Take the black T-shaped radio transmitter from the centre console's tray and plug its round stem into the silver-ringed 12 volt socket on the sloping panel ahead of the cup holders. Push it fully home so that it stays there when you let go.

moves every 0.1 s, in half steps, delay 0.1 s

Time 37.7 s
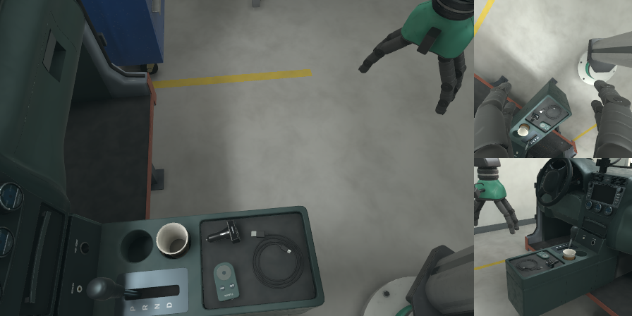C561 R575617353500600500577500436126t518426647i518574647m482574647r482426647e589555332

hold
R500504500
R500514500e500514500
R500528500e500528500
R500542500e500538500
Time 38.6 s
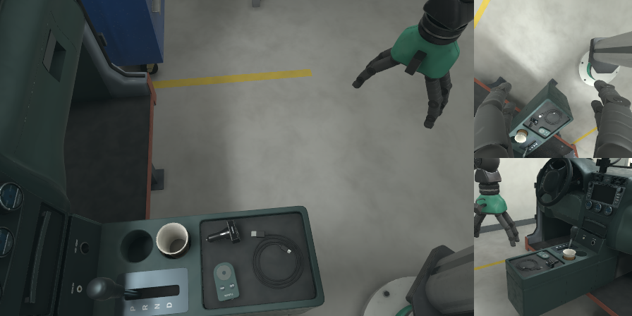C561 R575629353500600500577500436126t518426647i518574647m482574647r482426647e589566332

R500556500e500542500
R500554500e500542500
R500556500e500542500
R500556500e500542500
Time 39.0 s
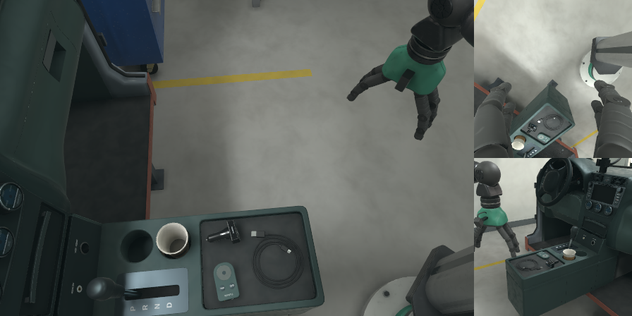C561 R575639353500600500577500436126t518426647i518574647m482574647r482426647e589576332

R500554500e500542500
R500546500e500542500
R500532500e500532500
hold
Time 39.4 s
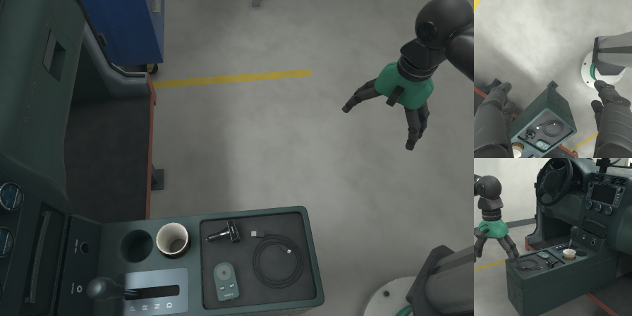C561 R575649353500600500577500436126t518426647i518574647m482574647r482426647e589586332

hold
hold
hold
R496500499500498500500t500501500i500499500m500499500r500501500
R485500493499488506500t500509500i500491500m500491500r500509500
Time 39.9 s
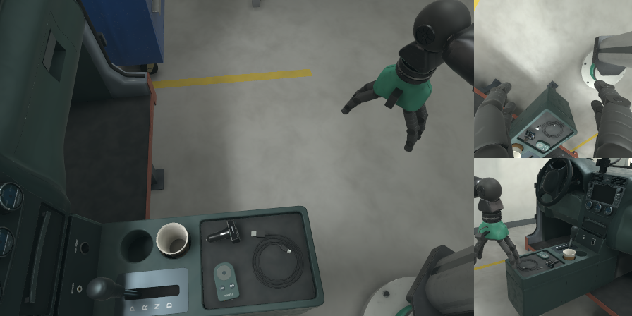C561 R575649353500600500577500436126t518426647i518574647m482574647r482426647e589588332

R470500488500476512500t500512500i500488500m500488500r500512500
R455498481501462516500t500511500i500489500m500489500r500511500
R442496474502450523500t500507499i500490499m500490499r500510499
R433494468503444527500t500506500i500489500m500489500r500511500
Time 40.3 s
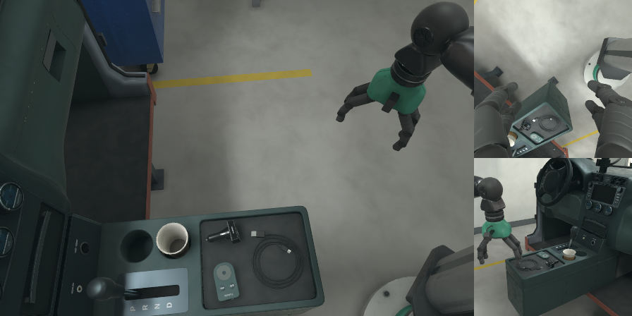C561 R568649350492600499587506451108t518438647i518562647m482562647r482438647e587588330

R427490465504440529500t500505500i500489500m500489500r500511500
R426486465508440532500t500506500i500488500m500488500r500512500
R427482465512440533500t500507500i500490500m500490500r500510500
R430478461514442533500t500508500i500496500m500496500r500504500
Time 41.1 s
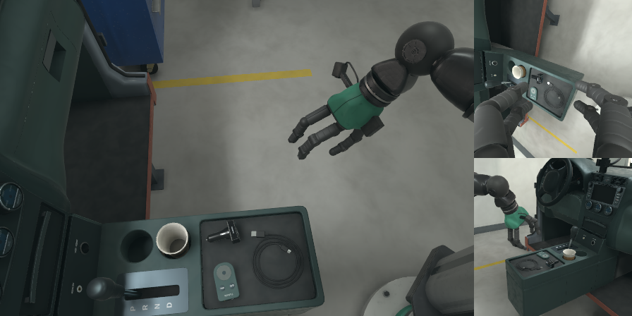C561 R535641334451587489578549540072t518454647i518542647m482542647r482458647e581588321

R435462460527450538500t500501500i500508501m500508501r500492501
R437458459531452541500t500496500
R439456459532454541500
R441452460534458542500
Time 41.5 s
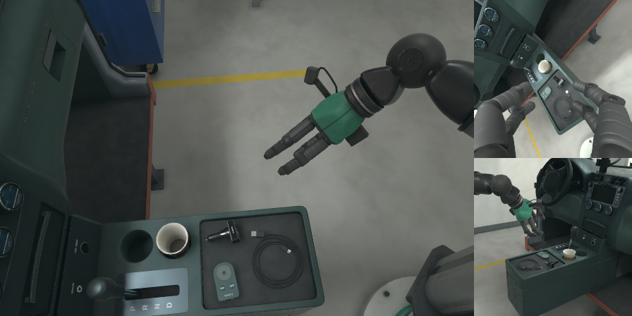C561 R518631323431571483534552578067t518458647i518541647m482541647r482459647e577588315

R442450462536460544500
R444446462540462545500
R446446463540468543500
R456448467537474538500
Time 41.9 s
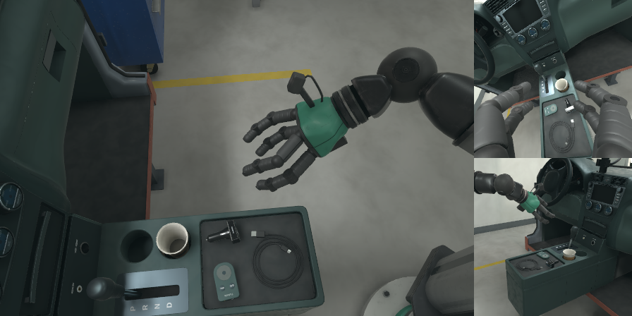C561 R506621316418554479498535594068t518458647i518542647m482542647r482458647e574588311

R464454474532480533500
R475464483525486526500
R482474486519490518500
R489484492512494511500
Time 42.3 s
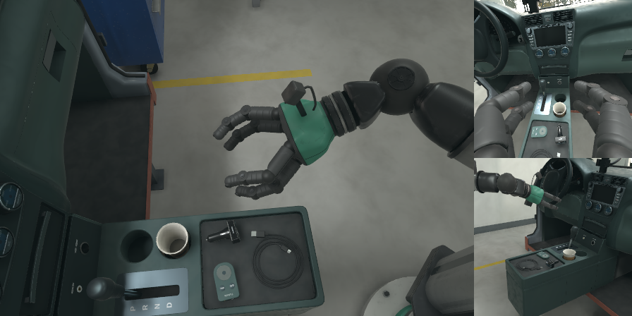C561 R497611310410538476478507597068t518458647i518542647m482542647r482458647e571588308

R495492497505498505500
R498496500502500502500
hold
hold
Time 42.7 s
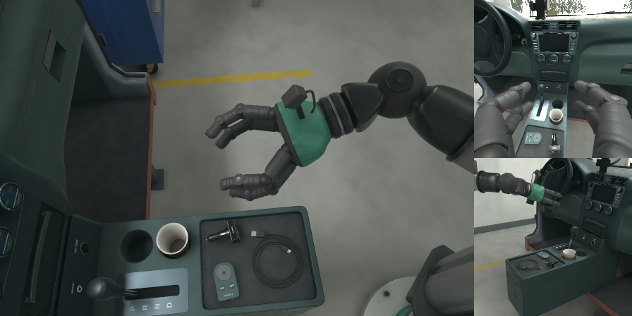C561 R496609308409534476475500597068t518458647i518542647m482542647r482458647e571588307

R500500500
R500504500
R500512500e500510500
R500522500e500520500
R500530500e500530500
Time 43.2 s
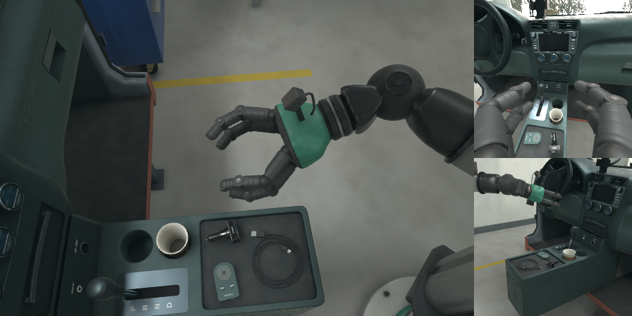C561 R496611308409534476475500597068t518458647i518542647m482542647r482458647e571589307

R500538500e500536500
R500546500e498540500
R500552500e498542500
R500556500e496542499
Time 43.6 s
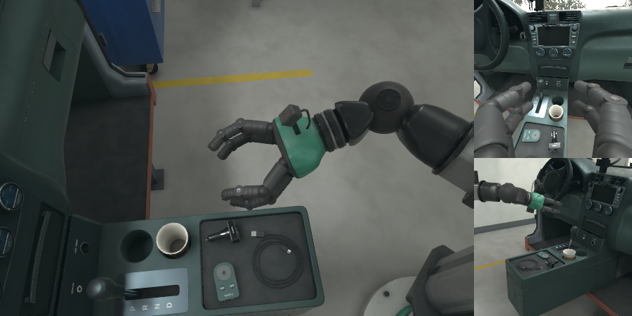C561 R496620308409534476475500597068t518458647i518542647m482542647r482458647e571597307

R500554500e498542500
R500548500e500542500
R500548500e500542500
R500550500e500542500
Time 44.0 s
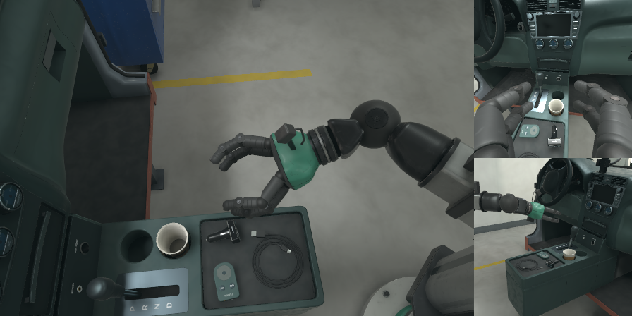C561 R496630308410536476475500597068t518458647i518542647m482542647r482458647e570607307

R500548500e500542500
R500548500e500542500
R500548500e500542500
R500548500e500542500
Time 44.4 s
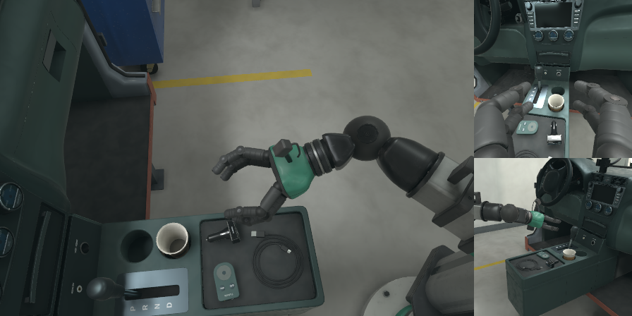C561 R496640308410536476475500597068t518458647i518542647m482542647r482458647e570617307

R500548500e500542500
R500548500e500542500
R500548500e500542500
R500550500e498542500
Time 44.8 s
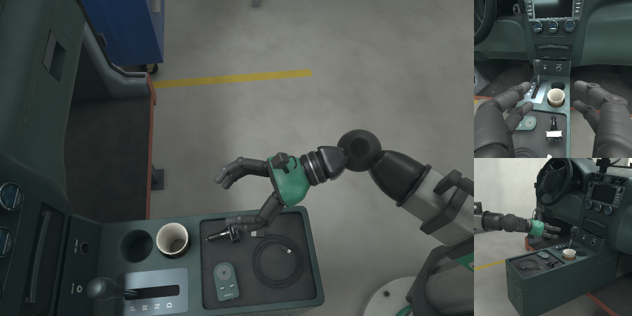C561 R496650308410536476475500597068t518458647i518542647m482542647r482458647e570627307

R500548500e500542500
R500548500e500542502
R500548500e500542500
R500550500e500542500
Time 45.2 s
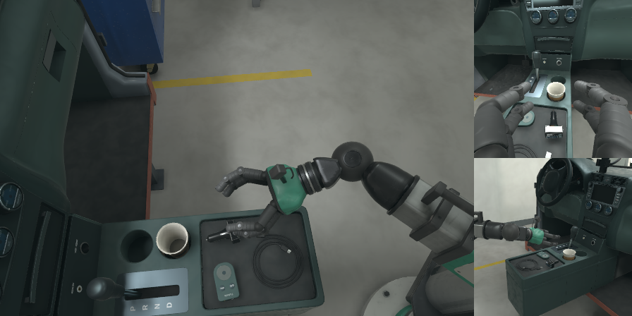C561 R496660308410536476475500597068t518458647i518542647m482542647r482458647e570637307

R500548500e500542500
R500548500e500542500
R500546500e500542500
R500542500e500542500
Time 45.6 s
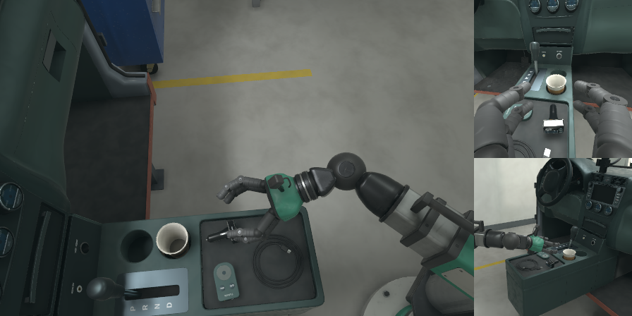C561 R496670308410536476475500597068t518458647i518542647m482542647r482458647e570647307

R500534500e502540500
R500524500e502526502
R500512500e500512502
hold
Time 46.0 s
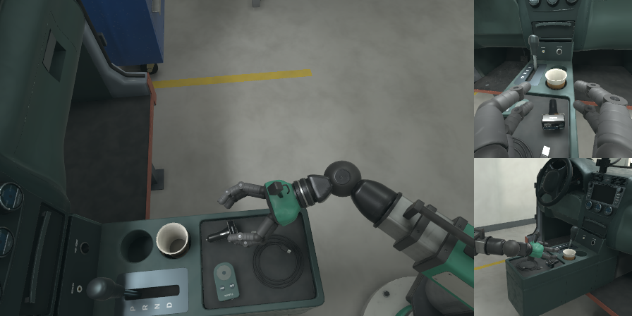C561 R496677308409534476475500597068t518458647i518542647m482542647r482458647e571656307

hold
R498510500501498494500
R496520499504498491500
R494528499505500487500
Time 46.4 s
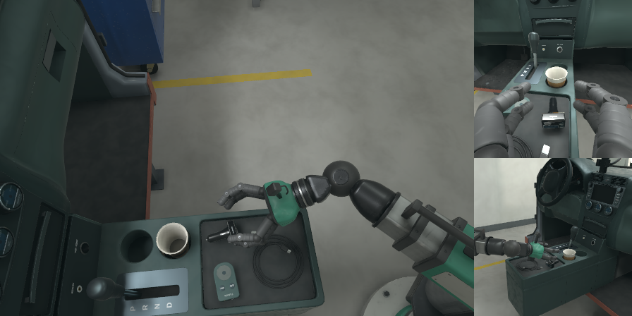C561 R495679308410537476474500597068t518458647i518542647m482542647r482458647e570656307

R495532497504500482500
R496536497504500480500
R496534497506500481500
R496528499505500485500
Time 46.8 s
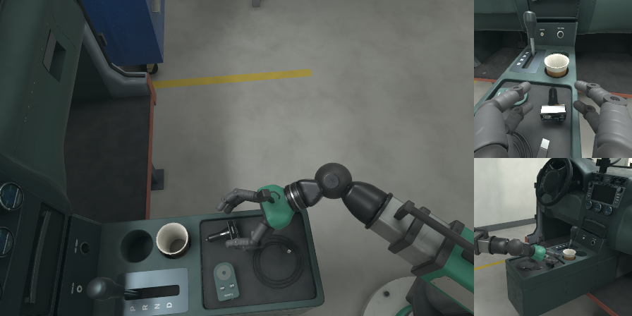C561 R495686308416549477474500597068t518458647i518542647m482542647r482458647e566656306

R498522500504500489500
R498514500502500492500
R498508500501500496500
R500504500500500498500
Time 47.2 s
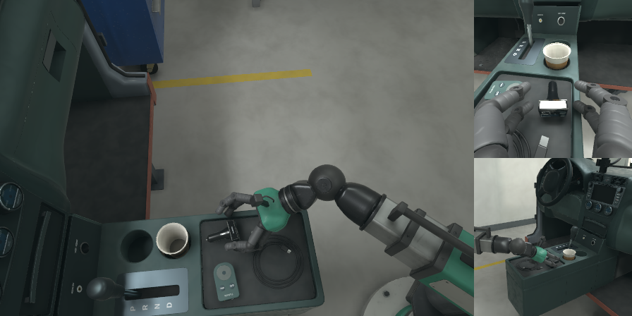C561 R494690308420555479474500597068t518458647i518542647m482542647r482458647e563656306

hold
R500500500
hold
Rt500504500i500496500m500496500r500504500
R500500500500498500500t500512500i500488500m500488500r500512500
Rt500512500i500488500m500488500r500512500
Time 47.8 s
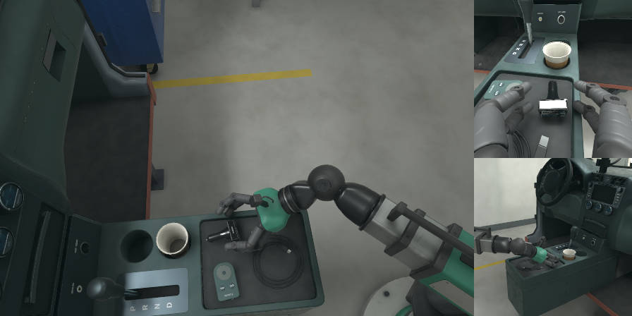C561 R494690308420556478474500597064t518460647i518540647m482540647r482460647e563656306

Rt500512500i500488500m500488500r500512500
R500502498t500504499i500494499m500494499r500506499
Rt500516495i500476492m500475492r500525492
Rt500529487i500459479m500455478r500545478
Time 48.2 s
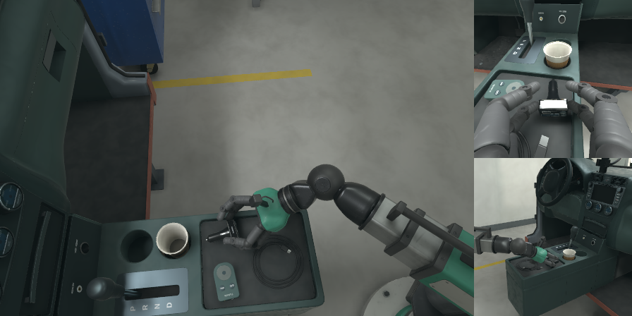C561 R494691308420556478473500596038t518473646i518527646m482531647r482469647e563656306

R500500500500500500500t500536479i500452467m500443463r500556463
Rt500521487i500471480m500445466r500555466
Rt500510495i500486493m500451474r500549474
Rt500504498i500494498m500458481r500541481
Rt500498501i500502502m500467488r500533488
R500492500t500492503i500510505m500476493r500524493e500490500
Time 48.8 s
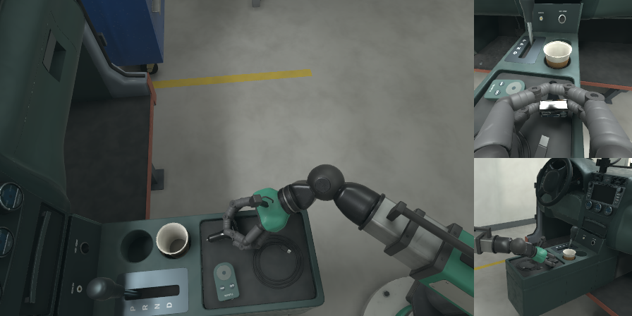C561 R494691308420556478473500596000t518491639i518502636m482530646r482471646e563656306

R500476500t500486504i500519507m500486497r500514497e500476500
R500462500t500488504i500517506m500487497r500512497e500464500
R500450500t500503499i500497498m500473491r500527491e502458500
R500444500t500521491i500472485m500455479r500544479e504456501
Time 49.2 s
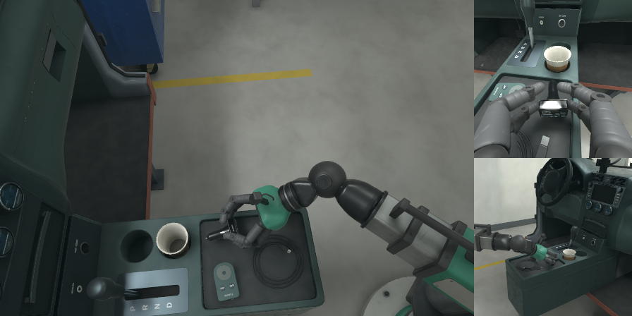C561 R494686308420556478473500596023t518478644i518517643m482531646r482470646e563651306

R500448500t500531482i500460472m500444465r500556465e502458500
R500450500t500521488i500472481r500555466e502458500
R500452500t500511494i500486492m500450472r500550472e500458500
R500452500t500505498i500494498m500457480r500543480e500458500
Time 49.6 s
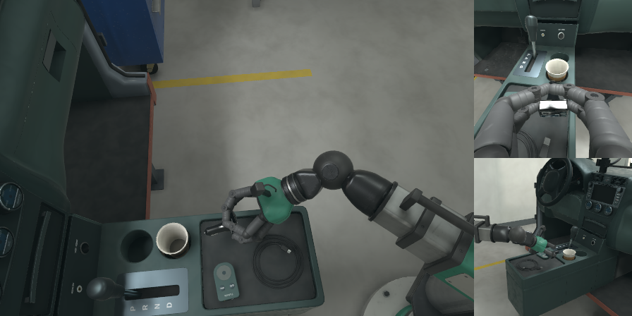C561 R494675308419555478473500596000t518492639i518501635m482529646r482471646e563641306

R500458500t500498501i500502502m500466487r500534487e498458500
R500470500t500492503i500510505m500475492r500525492e496464499
Rt500487504i500518507m500485496r500515496
Rt500490503i500514505m500483496r500517496
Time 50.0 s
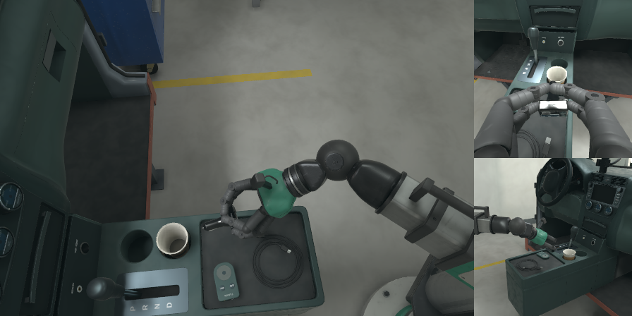C561 R494666308420556478473500596000t518488641i518504638m482530646r482470646e563632306

Rt500505498i500494497m500469489r500531489
Rt500523489i500470482m500452475r500548475
Rt500528484i500463474m500444465r500555465
Rt500518490i500476484m500445466r500555466
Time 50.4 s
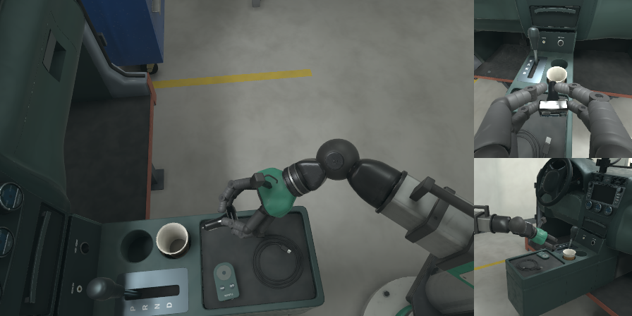C561 R494666308420556478473500596000t518491639i518502636m482530646r482471646e563632306

R490500498t500510495i500487493m500451474r500548474
R475500495t500503498i500495498m500459481r500541481
R457500491t500497501i500503502m500467488r500533488
R441498488500502500500t500491503i500512505m500476493r500523493
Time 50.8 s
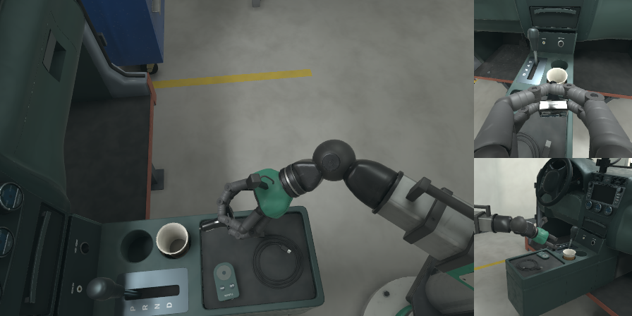C561 R492666307420556478473500596000t518491639i518501636m482530646r482471646e560632305

R427498485500504500500t500486505i500520508m500486497r500513497
R417498485500506500500t500490504i500514506m500484496r500516496
R414500483500508500500t500508497i500490495m500467487r500534487
R414500483500510500500t500527486i500465477m500449471r500551472
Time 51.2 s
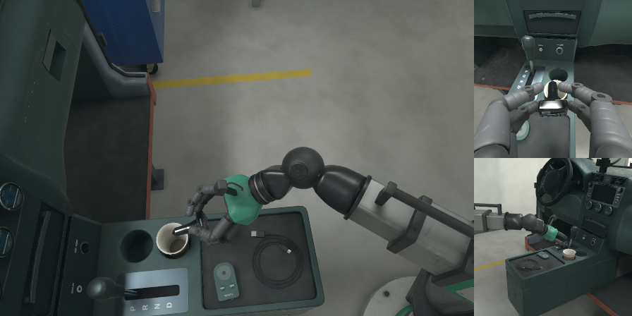C561 R476666304420556480476500597024t518478644i518517643m482530646r482469646e546632303

R414500483500512500500t500529483i500462473m500444464r500556465
R414502483500516498500t500515491i500479486m500446466r500555466
R413508485501516494500t500508496i500489495m500452475r500548475
R413514487502512492500t500502499i500497499m500460482r500541482
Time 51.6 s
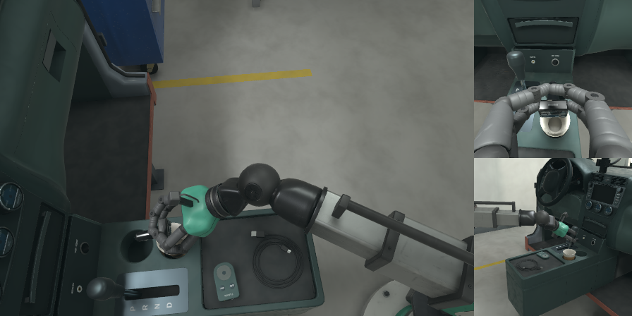C561 R456667300419557488486500599000t518491638i518501635m482529646r482471646e529632297

R420516490500508490500t500496502i500504503m500468488r500532488
R432518492500504488500t500490504i500513506m500477494r500523494
R448518496502502488500t500485505i500521508m500487497r500513497
R460514494502500490500t500491503i500514505m500484496r500516496
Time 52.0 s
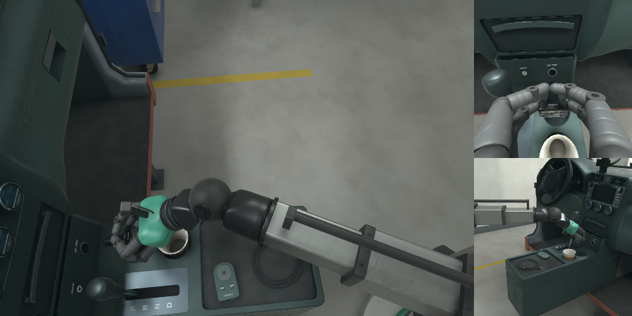C561 R439671298423563494492500600003t518486641i518506639m482530646r482470646e509632293

R472510496499500494500t500510496i500488494m500466487r500534487
R482506498499500496500t500528486i500464477m500449471r500551471
R490504500t500529483i500462473m500444464r500556464
R496502499500500498500t500515491i500480486m500446466r500555466
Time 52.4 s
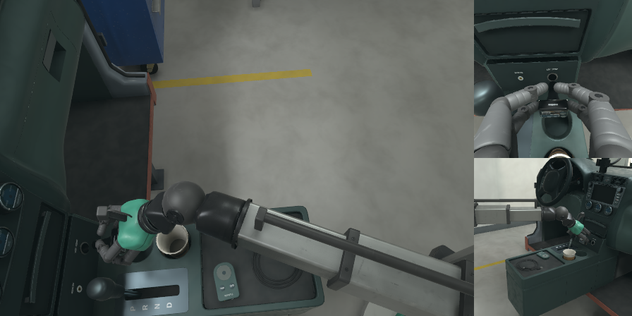C561 R432673297426567494493500600000t518491639i518502636m482530646r482470646e500632292

Rt500508496i500489495m500452475r500548475
Rt500502499i500496499m500459482r500541482
Rt500496502i500504503m500468488r500532488
Rt500490504i500512506m500477493r500523493
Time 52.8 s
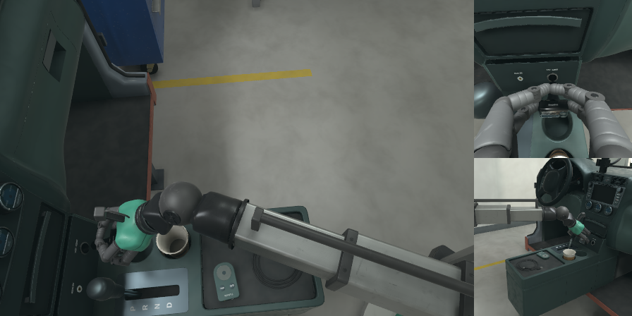C561 R431673297427568494493500600000t518491639i518502636m482530646r482470646e500632292

Rt500485505i500521508m500487497r500513497
R498500500t500491503i500513505m500484496r500516496
R492502500500500498500t500510496i500488494m500465487r500535487
R490504500t500528485i500464476m500448470r500552470
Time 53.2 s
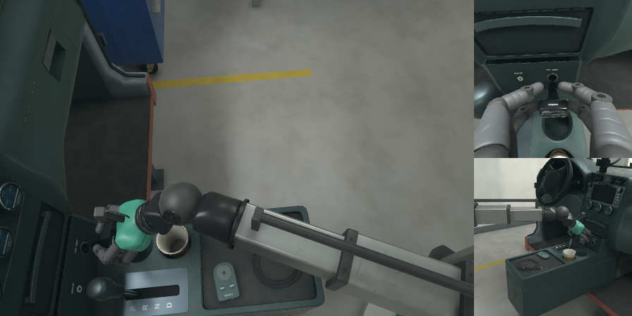C561 R431673297427568494493500600025t518477644i518518643m482530646r482470646e500632292

R490502500500498498500t500528484i500463474m500444465r500556465
R490502498t500515491i500480486m500445466r500555466
R490502498500500498500t500508496i500489494m500452474r500548474
R490502498500500498500t500502499i500496499m500459481r500541481
